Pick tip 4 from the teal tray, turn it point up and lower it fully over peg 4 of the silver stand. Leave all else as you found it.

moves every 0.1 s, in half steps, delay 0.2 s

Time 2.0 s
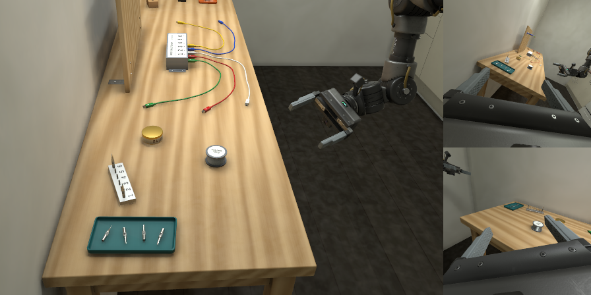C537 R559638458417507444446462575110e624573509 L513620308464507593592485537110e601603232

hold
B505500500
B517500499
B532500498
B545500498
B552500498
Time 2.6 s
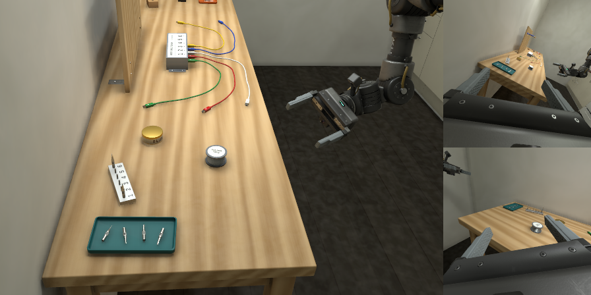C537 R556637458417506444446462575110e621573509 L509619308464507593592485537110e598603232

B554500497
B550500497
B540500498
B526500499
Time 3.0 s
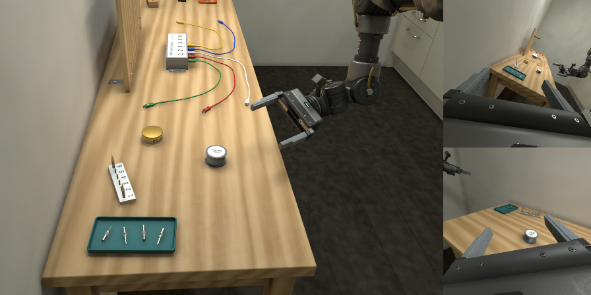C537 R533638456417507445447462576110e601573507 L485621306465507593592484536110e577603230

hold
hold
hold
hold
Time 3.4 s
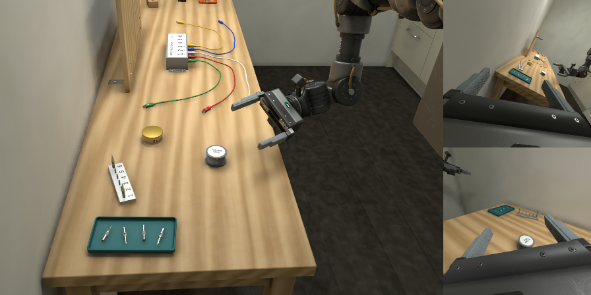C537 R524638455417507445447462576110e590573506 L476621306465507594592484535110e564603229

hold
hold
hold
hold
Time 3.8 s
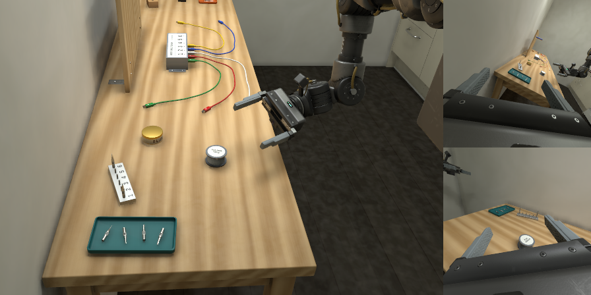C537 R525638455417507445447462576110e590573506 L476621306465507593592485536110e564603229

R489502485501500497500
R470508467499500492500
R450512445500502485500
R437516429499502478500
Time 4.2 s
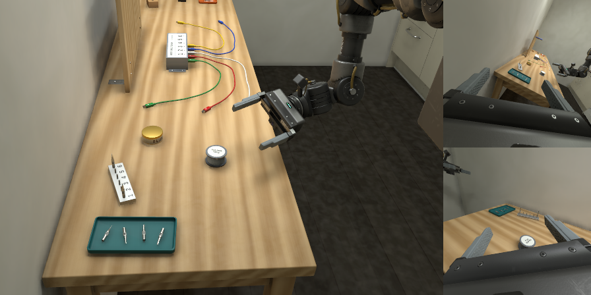C537 R523638453417508445447463576110e590573506 L477620306465507593592485536110e564603229

R430518419501502471500
R429520417501502467500
R430520419500504465500
R430520419501506462500
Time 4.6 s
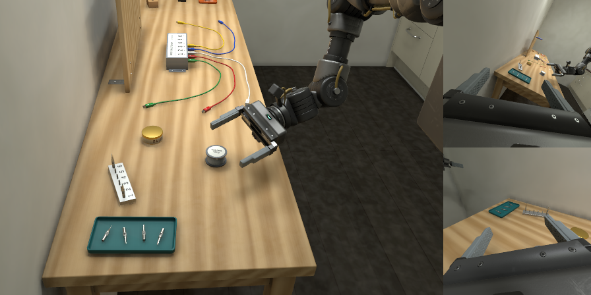C537 R510642438418521447442472577110e585574505 L477620306465507593592485536110e564603229

R430520419501508462500
R433520420501508462500
R432520418500508465500
R432518423503508471500
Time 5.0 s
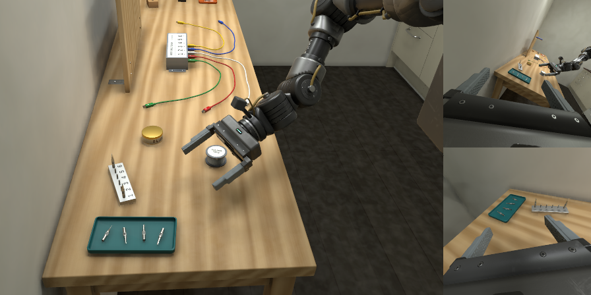C537 R495646421424542450441487580110e576579501 L477620306465507593592485536110e564603229

R439514430503506477500e420524452
R451512443503506481500
R467508460501504487500
R480506474
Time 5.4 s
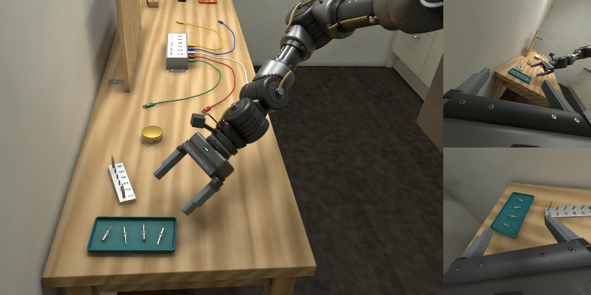C537 R482650406431556455444498583110e561587491 L477620306465507593592485536110e564603229

R488502488501500497500
hold
hold
hold
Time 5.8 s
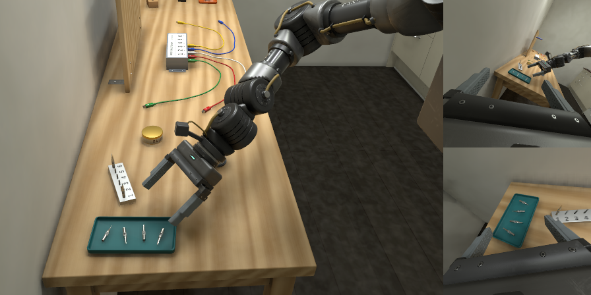C537 R478651401433560456445500584110e554589486 L477620306465507593592485536110e564603229

R496496495513496499460
R490490491528492499460
R483486486545486498460
R480488485559482496460
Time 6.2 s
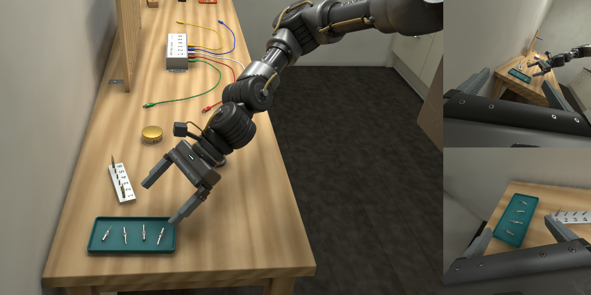C537 R477650401434563458443495582110e552588486 L477620306465507593592485536110e564603229

R478490485567478493460
R477492488568474490460
R477496488566472487460
R480500489566472482466e399458378
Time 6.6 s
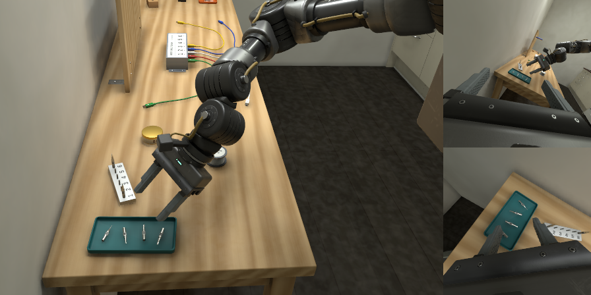C537 R473648397440577479432466565057e537584476 L477620306465507593592485536110e564603229

R482504488564470477500e403436366
R482506488562468473500e414420361
R483508490561468469500e430420354
R485510491558468464500e448428348
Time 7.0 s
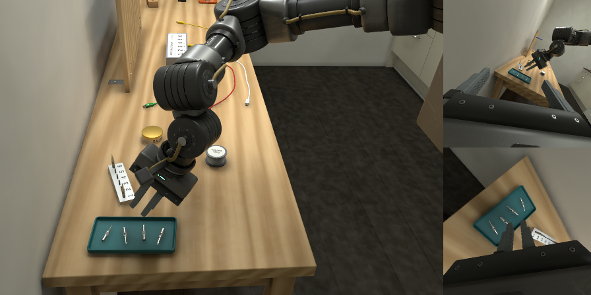C537 R469649395453588505416453529016e517574453 L477621306465507593592485536110e564603229

R485514491555468461500e466442340
R485514491550468459500e484460337
R484514489542470462500e501482345
R484514489533476466500e517512368
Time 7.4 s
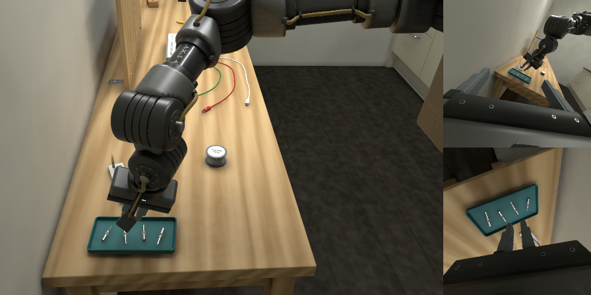C537 R466652393471590532404472491016e506560422 L477620306465507593592485536110e564603229

R488514492522484475500e520530400
R493510494514490483500e522530430
R497504497e513516464
hold
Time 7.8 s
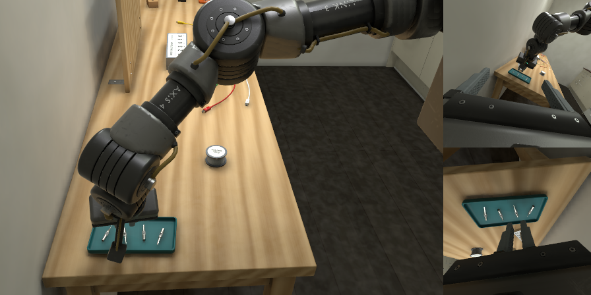C537 R463654391484586548404497473016e508561395 L477621306465507593592485536110e564604229

hold
hold
R498510505
R498518510
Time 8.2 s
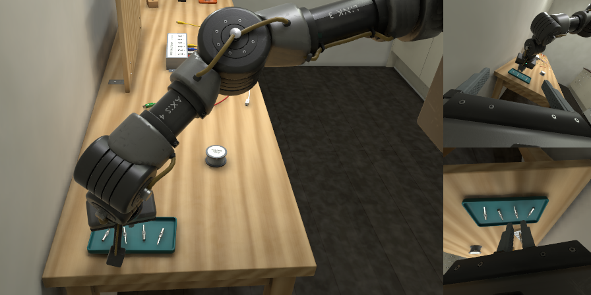C537 R463655391485586549404500471016e510563390 L477620306465507593592485536110e564603229

R497526512
R497530512
R498532510
R499526507
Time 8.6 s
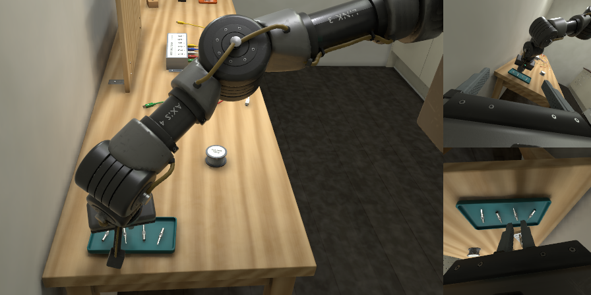C537 R462659393485586549404500472016e511565390 L477620306465507593592485536110e564603229

R499520503
R500512500
hold
hold
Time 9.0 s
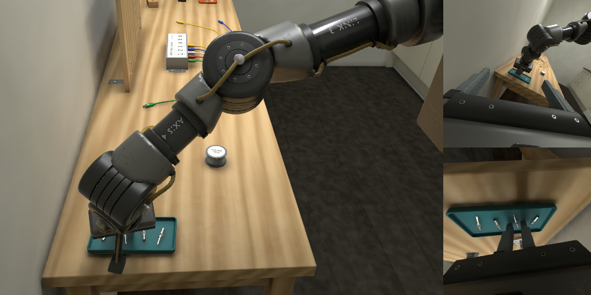C537 R462664394485586549404500471016e513571388 L477620306465507593592485536110e564603229

R500500500500500500484
hold
hold
hold
hold
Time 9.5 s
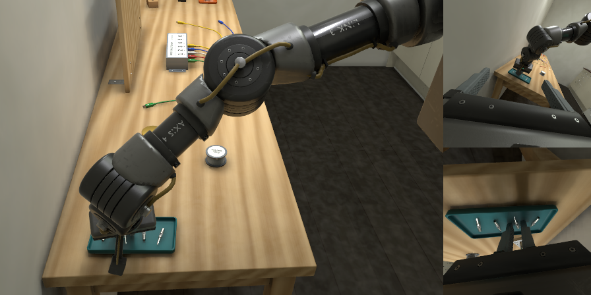C537 R462664394485586549404500471009e513571388 L477620306465507593592485536110e564603229

hold
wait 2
R500478504
R501456508498502501500
R501434517492508512500
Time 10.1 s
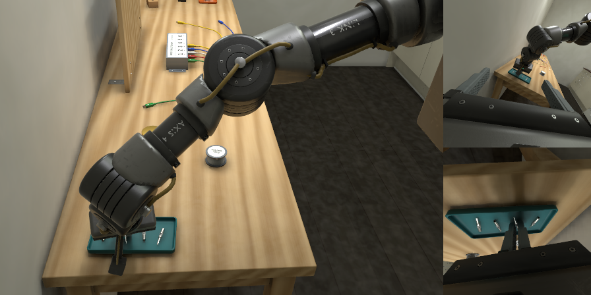C537 R462663394485586550404500471006e512570389 L477621306465507593592485536110e564603229

R500422524482516525500
R498426531473526538500
R501446537463532544500
R501464539457534547500
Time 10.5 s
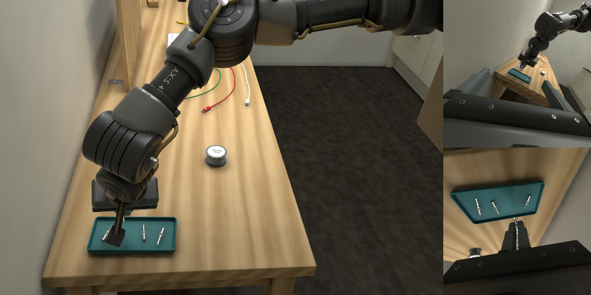C537 R461650397478587544403486479006e507557403 L477621306465507593592485536110e564603229

R500474541454534544500
R499482542450534541500
R499488542447534538500
R499496542445532535500
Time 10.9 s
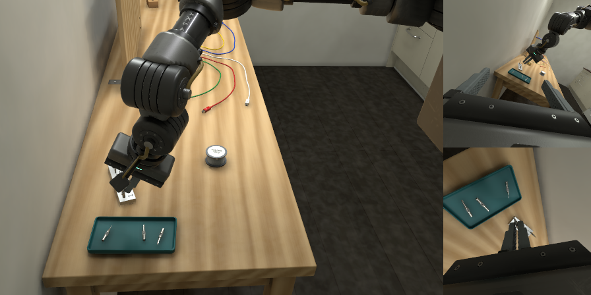C537 R461642405458587524412454512006e507549433 L477620306465507593592485536110e564603229

R497502545443532534500
R498504545438530529500e583534632
R498504545437528525500
R496504545436524523500
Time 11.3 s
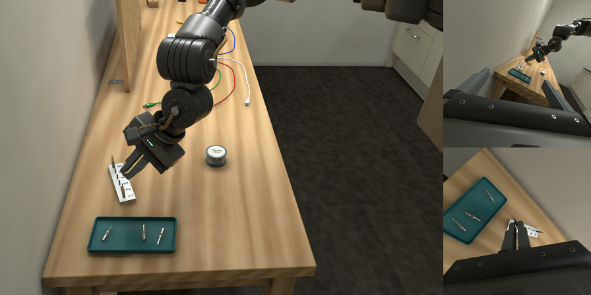C537 R461642414440580503432448552006e517553462 L477620306465507593592485536110e564603229

R496508547435522521500
R494510553432520519500
R494512557432518514500
R494518561448512510500
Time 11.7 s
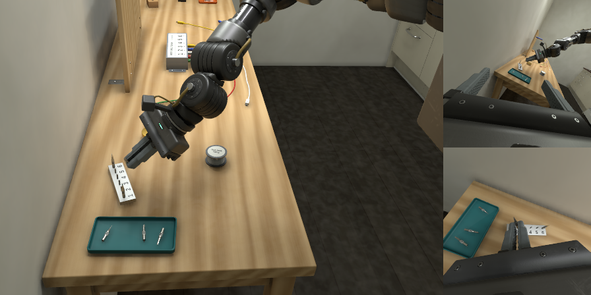C537 R460643423428567481452471583006e535561484 L477620306465507593592485536110e564603229

R495526559464508507500
R497530543480504504500
R499526527
R498514512
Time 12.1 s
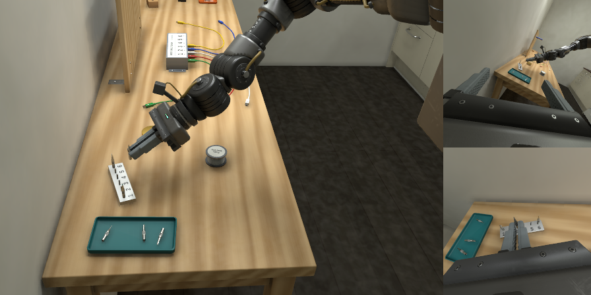C537 R459647435422553467460499592006e548568492 L477620306465507593592485536110e564603229

R500506504
hold
hold
hold
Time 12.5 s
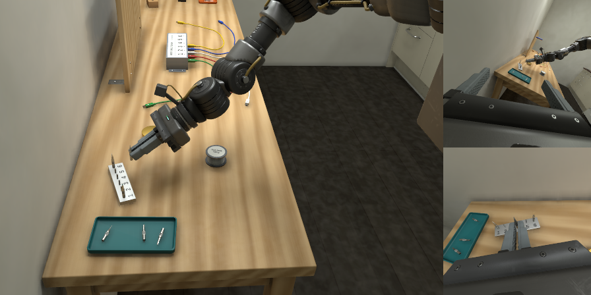C537 R459649438422552466460500592006e549570492 L477620306465507593592485536110e564603229

R491502495
R480504489
R469510485
R462516484e466512471
R470522487
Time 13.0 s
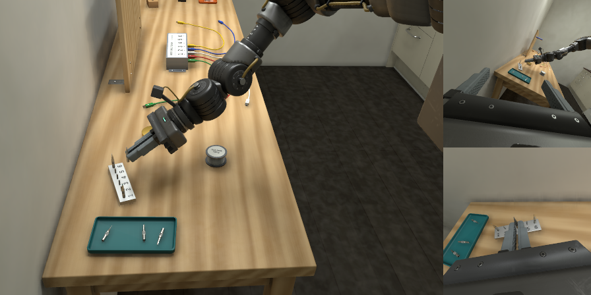C537 R456650436422552466460500592006e547571490 L477620306465507593592485536110e564603229

R482524493
R492520497
R499514498
hold
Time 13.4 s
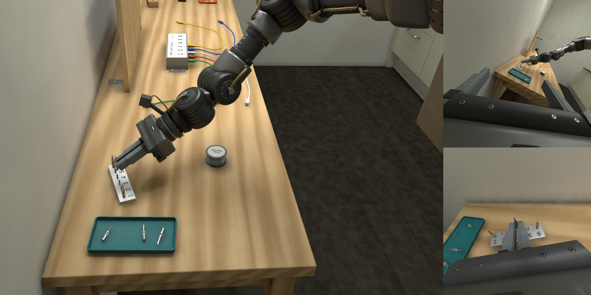C537 R451655434422553466460500592006e542574485 L477621306465507593592485536110e564603229

hold
hold
R500502500
R500506500
R499508498
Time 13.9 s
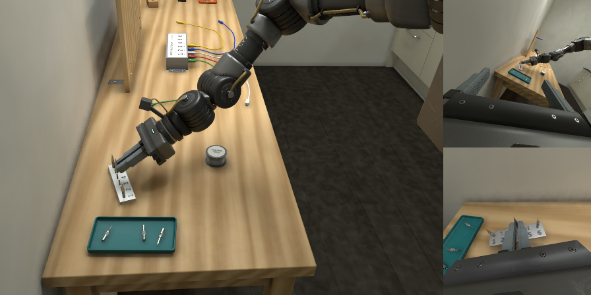C537 R451656434422552466460500592006e541575484 L477620306465507593592485536110e564603229

R499510498
R500510500
R501512502
R501518502
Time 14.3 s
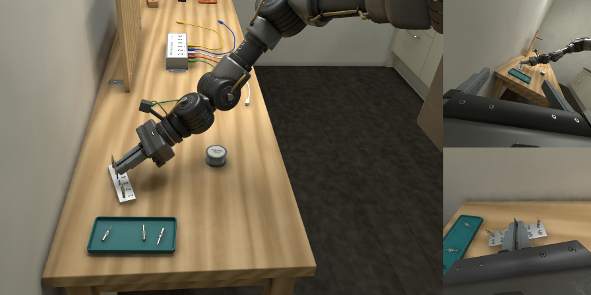C537 R450657434421552466460500592006e541576484 L477620306465507593592485536110e564603229

R501522502
R499502503501500497500
R501502502
hold
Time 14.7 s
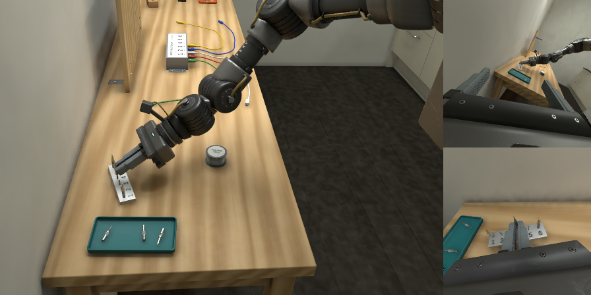C537 R450657434421550466460500592006e541578483 L477620306465507593592485536110e564603229

hold
hold
hold
R501500502
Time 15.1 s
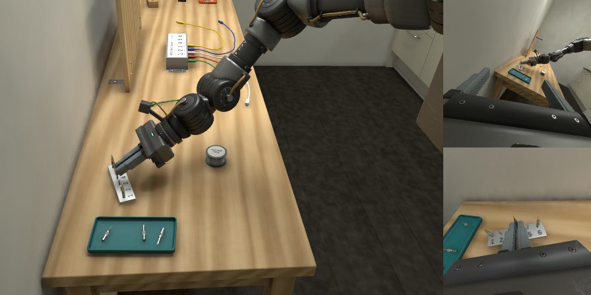C537 R450658434422552466460500592006e541577483 L477620306465507593592485536110e564603229

R501504502
R503506501
R502506499502498499500
R500504500
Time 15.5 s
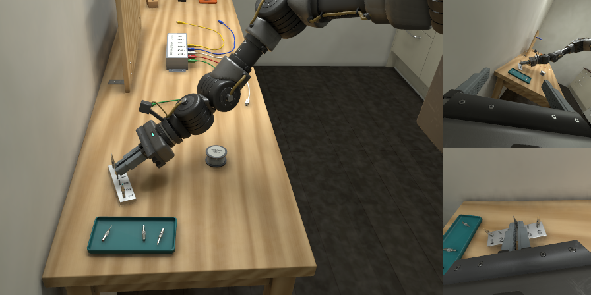C537 R450658434422552466460500592006e541577483 L477620306465507593592485536110e564603229

R500504500500500500500
R500506500
R500506500
R500504500
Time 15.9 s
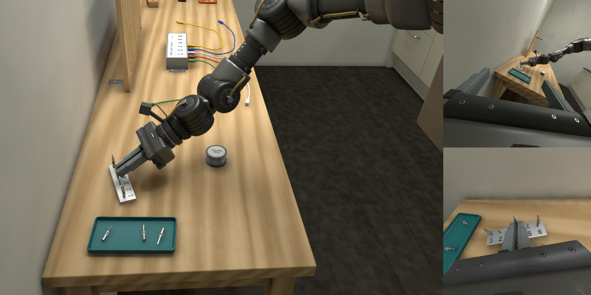C537 R450659434422552466460500592006e541577483 L477620306465507593592485536110e564603229

R500506500
hold
hold
R500506500
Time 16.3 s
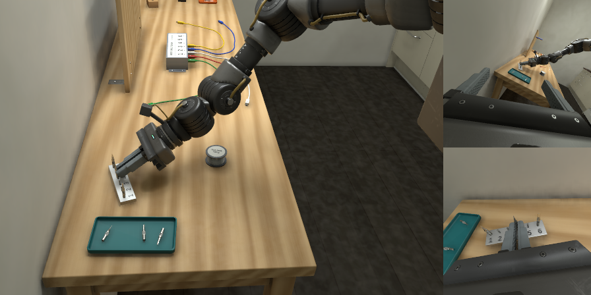C537 R450660434422552466460500592006e541578482 L477620306465507593592485536110e564603229

hold
hold
R500504500
hold
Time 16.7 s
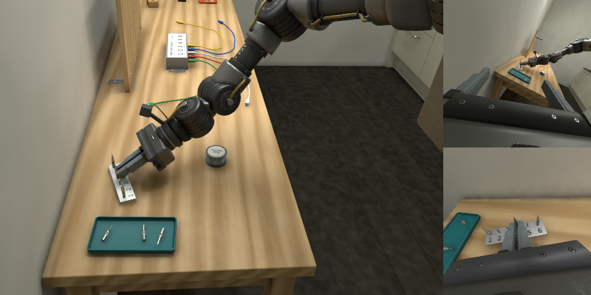C537 R450660434422552466460500592006e541579482 L477620306465507593592485536110e564603229

R500506500
hold
R500506500
R502504499
R502504499
